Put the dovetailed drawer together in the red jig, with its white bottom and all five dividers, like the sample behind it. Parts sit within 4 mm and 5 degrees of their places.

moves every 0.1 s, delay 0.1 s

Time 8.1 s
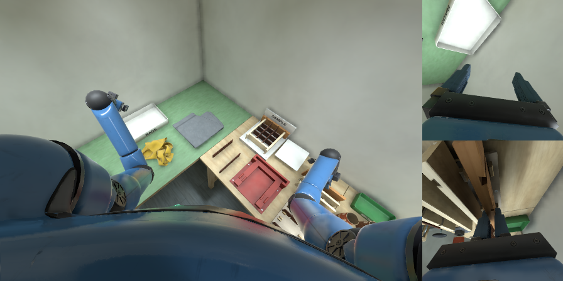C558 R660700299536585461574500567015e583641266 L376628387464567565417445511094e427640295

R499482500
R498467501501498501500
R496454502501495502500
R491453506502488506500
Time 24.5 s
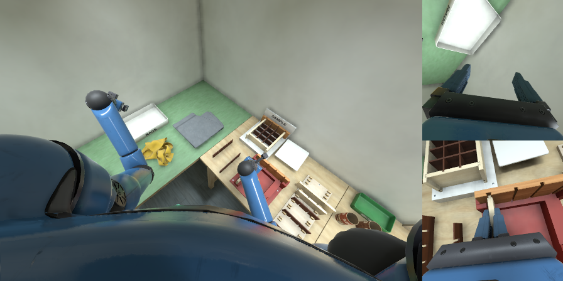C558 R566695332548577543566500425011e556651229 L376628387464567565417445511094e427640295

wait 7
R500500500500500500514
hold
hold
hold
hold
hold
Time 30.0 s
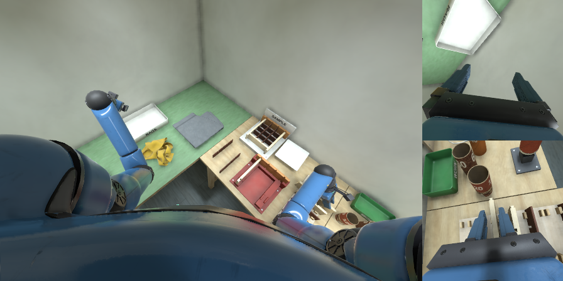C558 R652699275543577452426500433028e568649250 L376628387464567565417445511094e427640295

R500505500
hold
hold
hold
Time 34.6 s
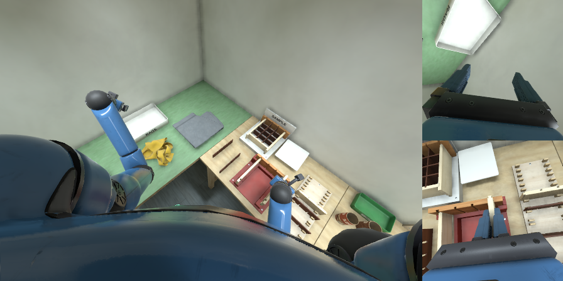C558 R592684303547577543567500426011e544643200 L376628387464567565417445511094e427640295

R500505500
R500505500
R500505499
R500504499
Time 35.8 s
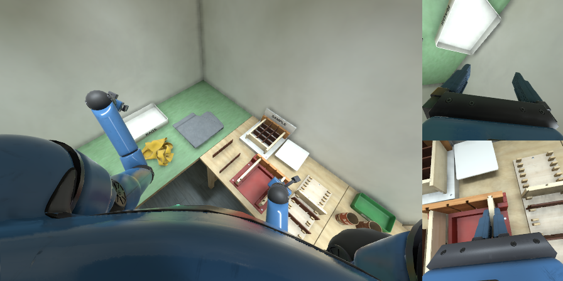C558 R592691303547577543567500426011e544643200 L376628387464567565417445511094e427640295

R500504500
R500505499
R500505499
R500505500
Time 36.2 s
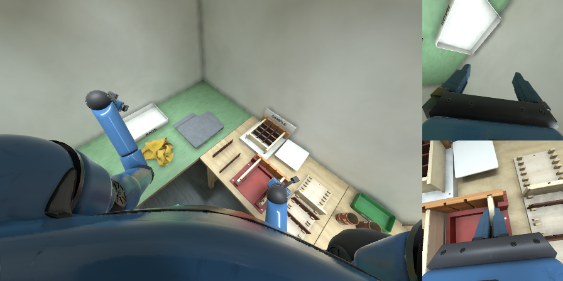C558 R592694303547577543567500426011e544643200 L376628387464567565417445511094e427640295

R500505500
hold
R500501499
hold
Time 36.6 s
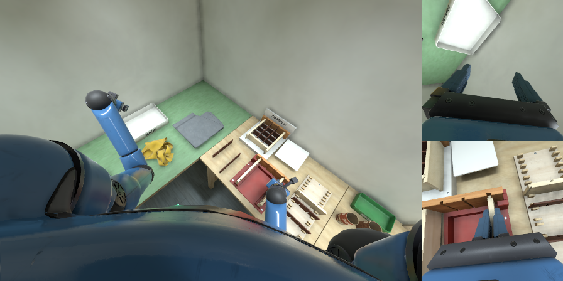C558 R592695303547577543567500426011e544643200 L376628387464567565417445511094e427640295

hold
R500500500
hold
hold
hold
R500500500500500500514
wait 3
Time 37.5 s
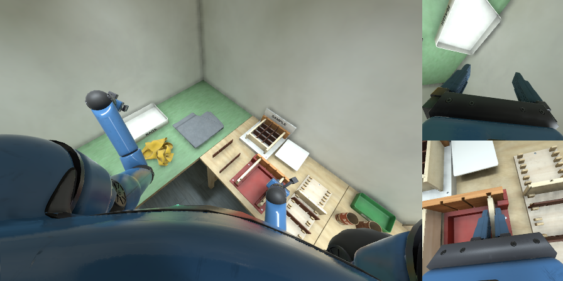C558 R592695303547577543567500426022e544643200 L376628387464567565417445511094e427640295

hold
hold
R500497500
R500489500
R500481500500502501500
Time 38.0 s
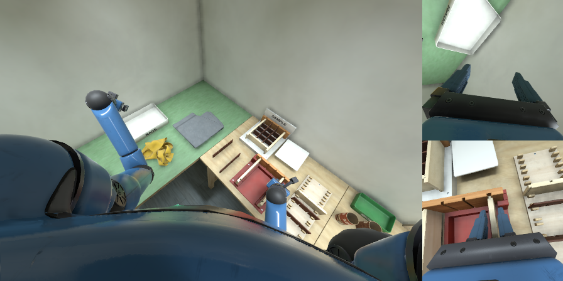C558 R592694303547577543567500426025e544643200 L376628387464567565417445511094e427640295

R500473501501504504500
R501473504503509510503
R503483508506518517500
R503493512507525523505
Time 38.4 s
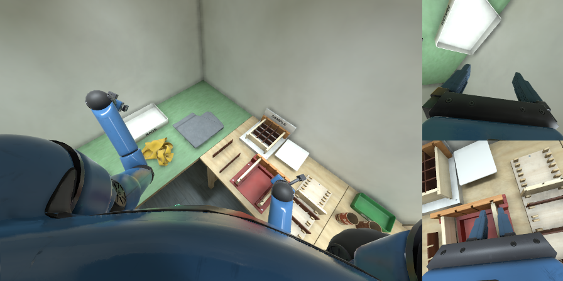C558 R593684304543580541558510419025e544644203 L376628387464567565417445511094e427640295

R504498513507528526500
R504499513506530526500
R505498514504531526500
R505497514504531526500
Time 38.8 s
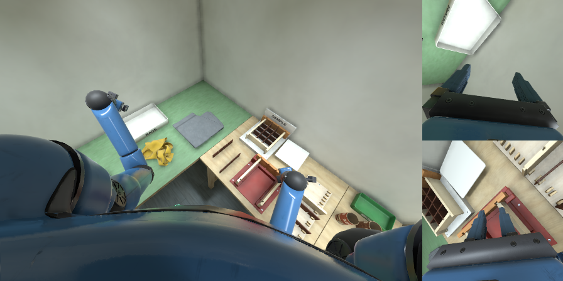C558 R594683309527590534510533406030e545648217 L376628387464567565417445511094e427640295

R506497514504531526500
R507497514503531525500
R509497515501531525500
R510497515501531526500
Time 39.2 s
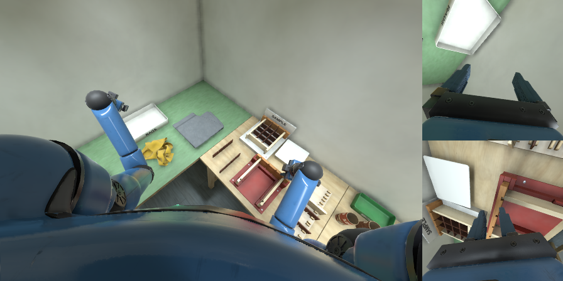C558 R597682316505595531454530417030e551651232 L376628387464567565417445511094e427640295

R512496515500531526500
R514495514499531526500
R516495514499531527500
R518495513498530527500
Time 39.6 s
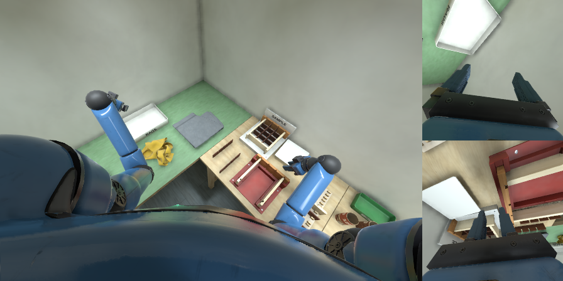C558 R603680322482592534414502449030e561650245 L376628387464567565417445511094e427640295

R520494512497529527500
R523494510497528528500
R526494508496528529500
R528494506495527530500
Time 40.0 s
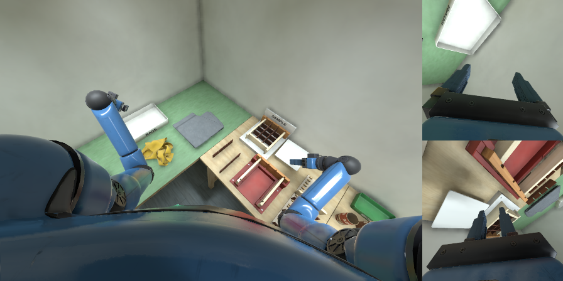C558 R612678327461582542408461491030e573648253 L376628387464567565417445511094e427640295

R531493503494526531500
R533492500494524530500
R532493499494521528500
R527494498495517525500
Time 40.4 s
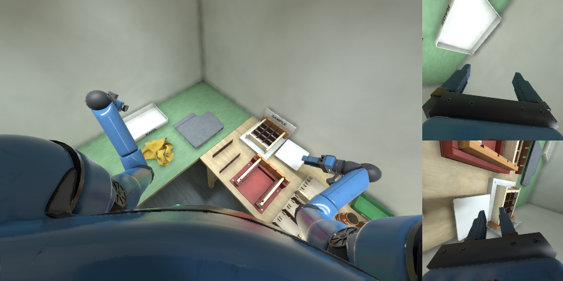C558 R626675328445564554439425526030e587642257 L376628387464567565417445511094e427640295

R518495498496511517500
R510497499497506509500
R504499500499502504500
hold
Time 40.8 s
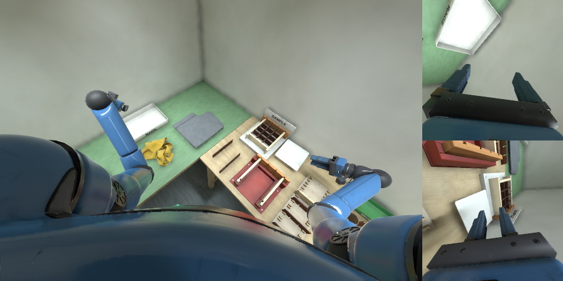C558 R633673328440553559462415538030e596638258 L376628387464567565417445511094e427640295

hold
hold
R500501500 L500500499
R500506500e499507500 L500506500e500506500
R500514500e499515500 L500514500e500514501
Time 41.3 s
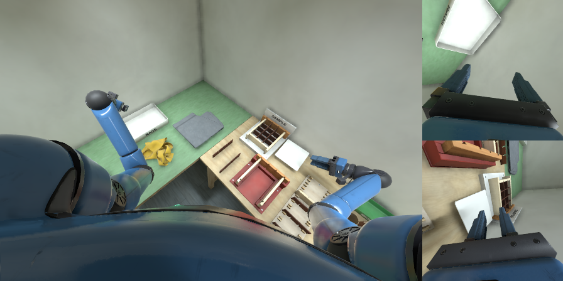C558 R633673328439553559462415537030e597637258 L376628387464567565417445511094e427640295

R500521500e500521500 L500521500e500520500
R500525500e500521500 L500525500e501522498
R500524500e500521500 L500524500e501522498
R500522500e500521500 L500522500e500521499
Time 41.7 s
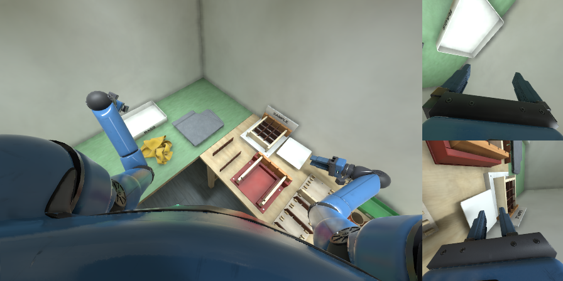C558 R633674328439553559462415537030e597637258 L376629387464567565417445511094e427640295

R500520500e500521500 L500520499e500521500
R500520500e500521500 L500520499e500521500
R500519500e499521500 L500519500e499520501
R500514500e499521499 L500514500e498518503
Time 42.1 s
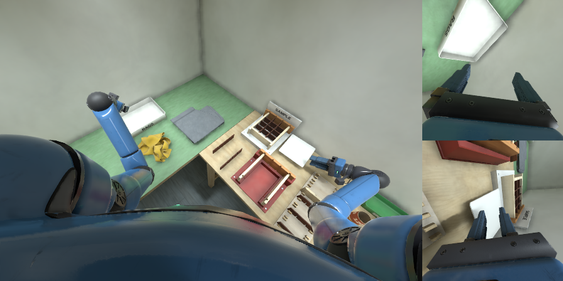C558 R633675328439553559462415537030e597637258 L376629387464567565417445511094e427641294

R500506500e499513499 L500506500e498510503
hold
hold
hold
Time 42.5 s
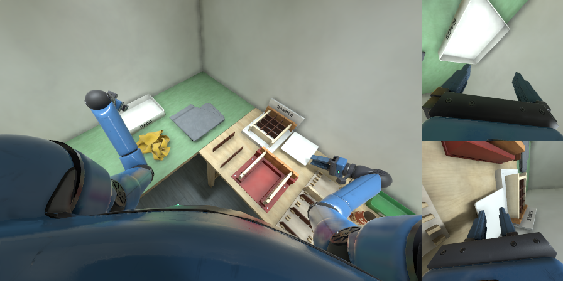C558 R633673328439553559462415537030e597637258 L376627387464567565417445511094e427640295

hold
R502499497500501500500
R505500495
R504507495
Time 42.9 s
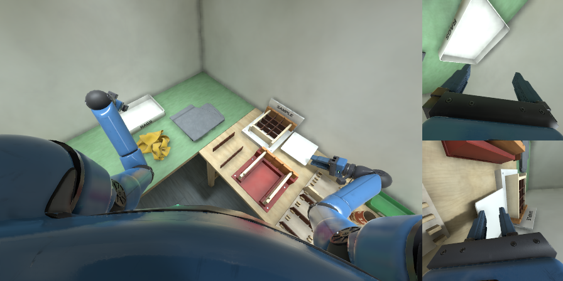C558 R633673328440553560463415538030e597638258 L376628387464567565417445511094e427640295

R502514497
R501517499
R500515500
R500509500
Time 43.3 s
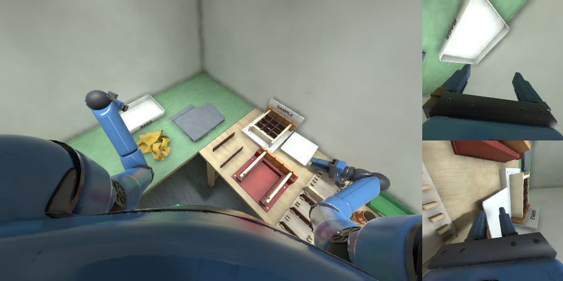C558 R635678326440553560463415538030e598637258 L376628387464567565417445511094e427640295

R500504500
hold
hold
hold
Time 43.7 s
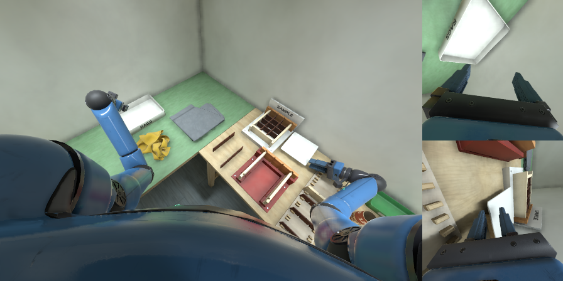C558 R635680326440553560463415538030e599637258 L376628387464567565417445511094e427640295

R496502503 L500500500
R493504506501500499500
R489507509
R488509512
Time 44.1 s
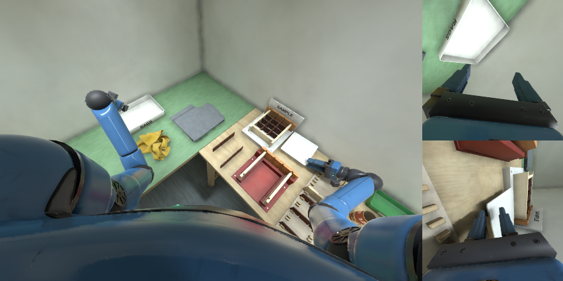C558 R633682328440553560462415537030e597637258 L376628387464567565417445511094e427640295

R490509511
R493506507500501501500
R496501503502501503500
R499496501505500505494
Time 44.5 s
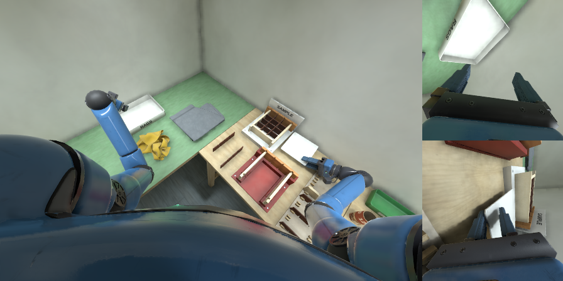C558 R629685332440552561463415537030e595638259 L376628387464567565417445511094e427640295

R500492500508500507500
R500490500510500509489
R500489500510500510500
R500489500510500510486
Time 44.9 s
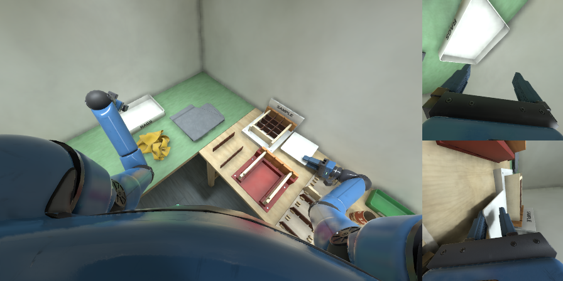C558 R628681333435537566474407526024e598637259 L376628387464567565417445511094e427640295

R500491500509500508500
R500492499507500506500
R500496499503500504500
hold
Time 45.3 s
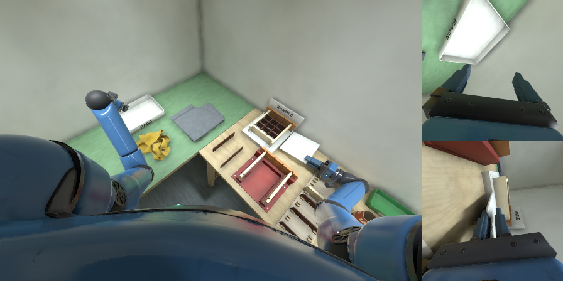C558 R628678332432521570485402515016e602634260 L376628387464567565417445511094e427640295

R500499500
R499500500500500500484
hold
R500500500
hold
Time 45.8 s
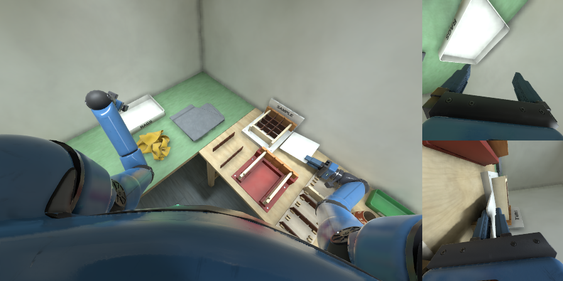C558 R628678332432521570485402514016e602634260 L376628387464567565417445511094e427640295

hold
hold
R500498500
R500492500
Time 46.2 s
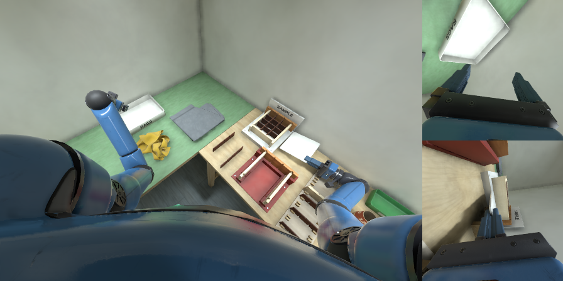C558 R628678332432521570485402515004e602634260 L376628387464567565417445511094e427640295

R499483499
R499470499
R499458499501499500500
R499453500
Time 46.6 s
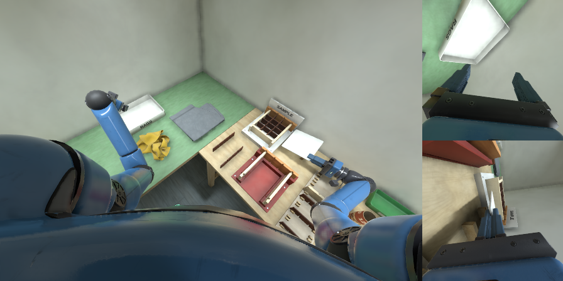C558 R628668332432521570485402515004e599636258 L376628387464567565417445511094e427640295

R497456500
R488467499
R475480497501499501500
R463491496502498502500
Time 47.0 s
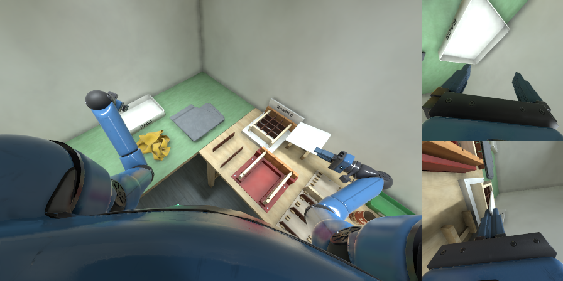C558 R624652332431522569484402515004e594639257 L376628387464567565417445511094e427640295

R455498496502497502500
R452501495502497502500
R452501495502497502500
R452501495502497502500
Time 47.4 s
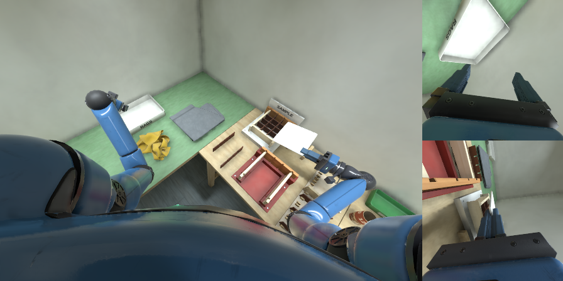C558 R605651330428519567486402512004e580646252 L376628387464567565417445511094e427640295

R452500495502497501500
R452500495502497501500
R452501495502497502500
R452501495502497502500
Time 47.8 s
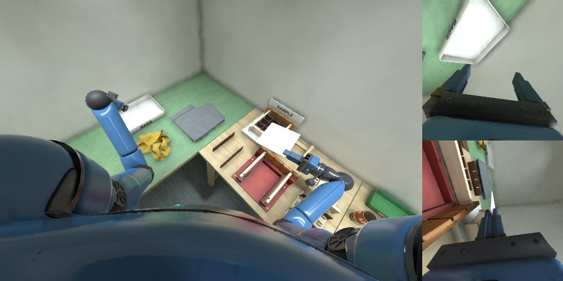C558 R584651328425516564488401510004e565650245 L376628387464567565417445511094e427640295

R453501495501498502500
R453501495501498502500
R453501495502497502500
R453500495502497501500
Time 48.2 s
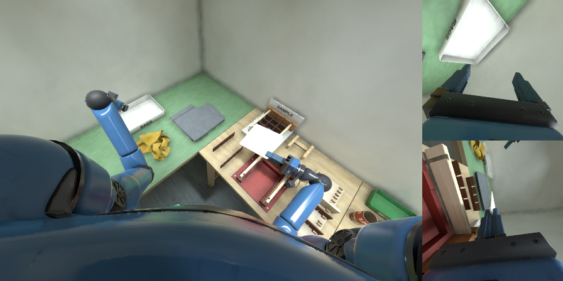C558 R562652326422513562490401508004e552651235 L376628387464567565417445511094e427640295

R452500495502497501500
R452501495502497502500
R453501495501497502500
R453501495501498502500
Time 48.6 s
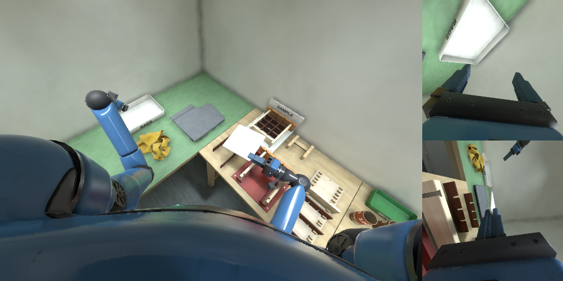C558 R541652324419510558492401506004e545650224 L376628387464567565417445511094e427640295

R453501495502498502500
R453501495502497501500
R452501495501497501500
R452501495501497502500
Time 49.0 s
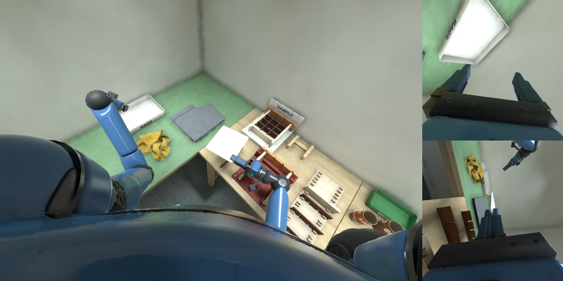C558 R520653322417508555493400504004e546648214 L376628387464567565417445511094e427640295

R453501495501497502500
R453501496501497501500
R452502496502498501500
R452502495502498502500
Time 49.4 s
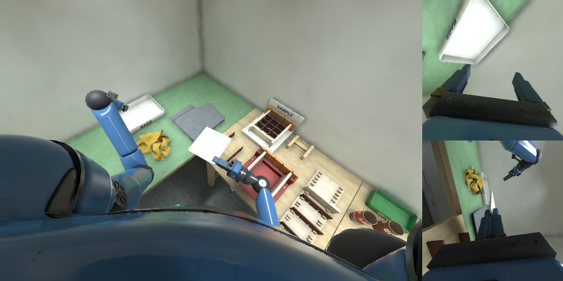C558 R499653320415505552495400502004e555647210 L376628387464567565417445511094e427640295

R452501495501497502500
R452501496501497502500
R452502497501497502500
R457507497501497501500
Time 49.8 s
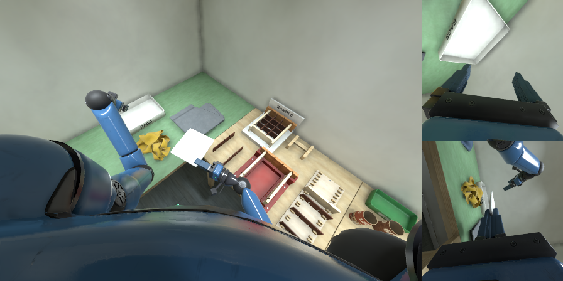C558 R478654318413502549499400501004e563648216 L376628387464567565417445511094e427640295

R465512497
R479517498501499500500
R492518500
R499512501
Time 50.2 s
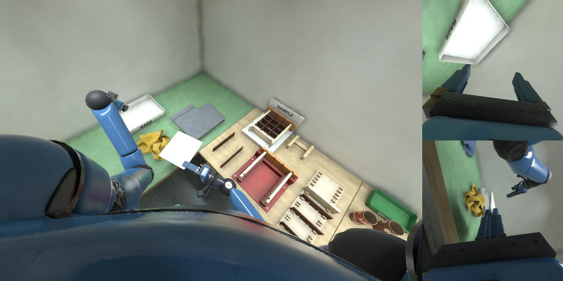C558 R465660317412501547499400500004e563650224 L376628387464567565417445511094e427640295

R500505500
hold
R500500500
hold
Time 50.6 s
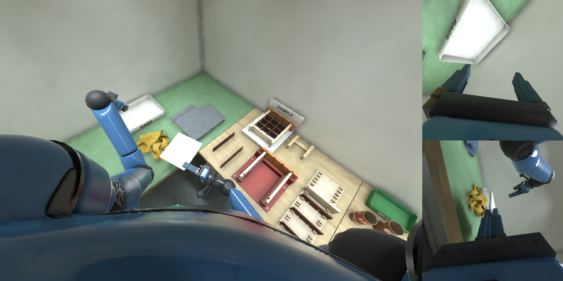C558 R465663317412501547499400500004e563650225 L376628387464567565417445511094e427640295

R500499500501500501500
hold
hold
hold
B497497497
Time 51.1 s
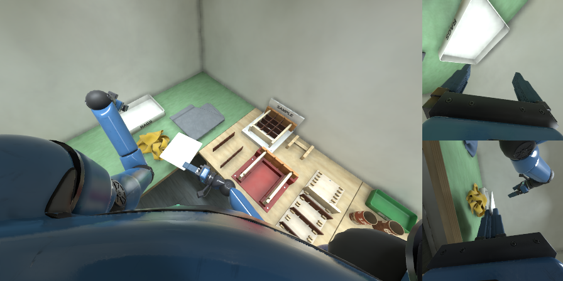C558 R465663317412500547500400500004e563650225 L376628387464567565417445511094e427640295

B491491491
B483485485
B477479480
B471474475
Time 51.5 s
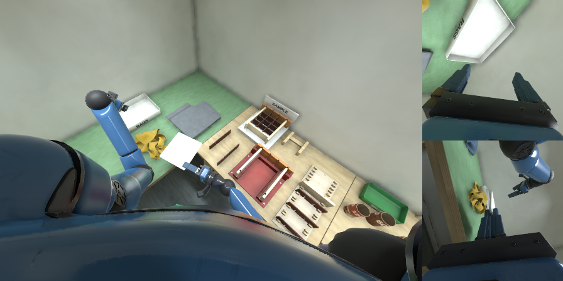C559 R466663316412500547499400500004e563650225 L377629387464567565417445511094e427640295

B467470470
B463468466
B461466464
B459464463
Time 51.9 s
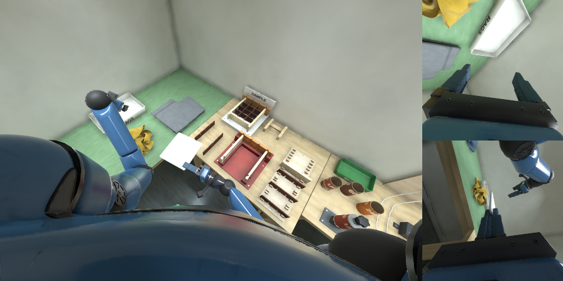C558 R465663317412500547500400500004e561650228 L376628387464567565417445511094e424640297

B458463462
B458464462
B460466464
B464468467
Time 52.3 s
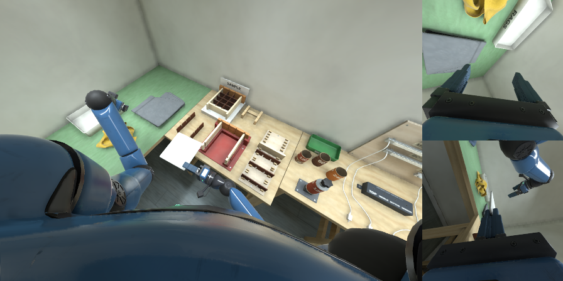C558 R465662317412500547500400499004e561650228 L376627387464567565417445511094e424640297

B468471470
B472475474
B477480479
B484485485
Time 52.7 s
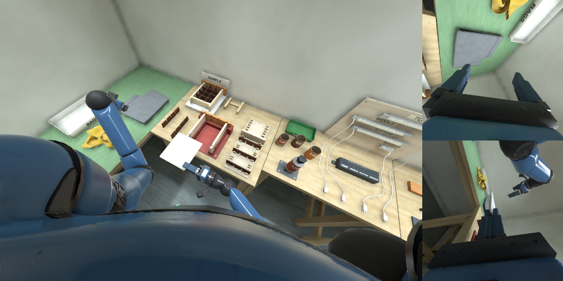C558 R465662317412500547500400499004e561650227 L376627387464567565417445511094e425640297

B491491491
hold
hold
hold
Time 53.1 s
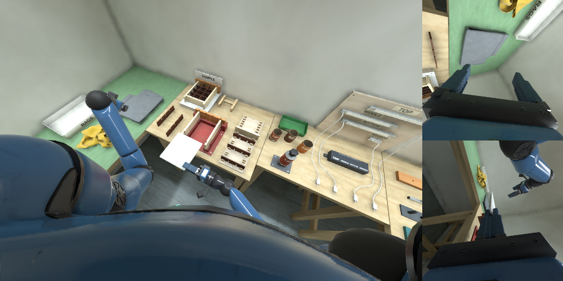C558 R465662317412500547500400499004e562650225 L376627387464567565418445511094e426640296

hold
hold
hold
hold
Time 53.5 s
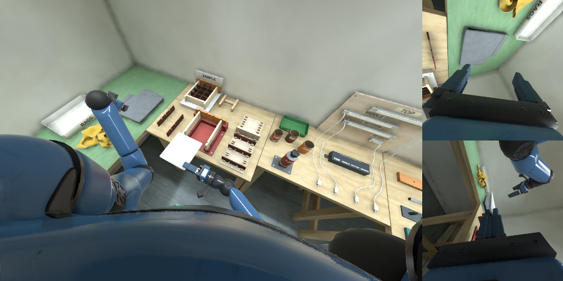C558 R465663317412500547500400500004e563650225 L376628387464567565417445511094e427640295

hold
hold
hold
R503496497500499500500
